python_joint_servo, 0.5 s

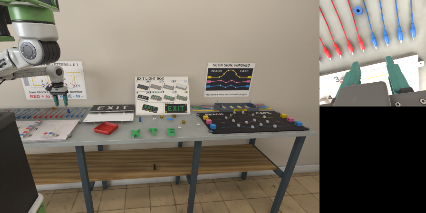R joints -75 72 99 103 -70 -86 -26, 728 141 108, 0 0 -100, -7 -100 0, 50. Torso joints 547. Base. Camera -460 -404 537, 93 -11 -36, -11 -99 2
arm.servo_j([-1.305, 1.258, 1.722, 1.793, -1.228, -1.498, -0.459])
arm.gripper.move(0.050)
torso.move(0.547)
base.move(0.000, 0.000, 0.000)

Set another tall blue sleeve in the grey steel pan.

arm.servo_j([-1.197, 1.251, 1.672, 1.626, -1.240, -1.491, -0.393])
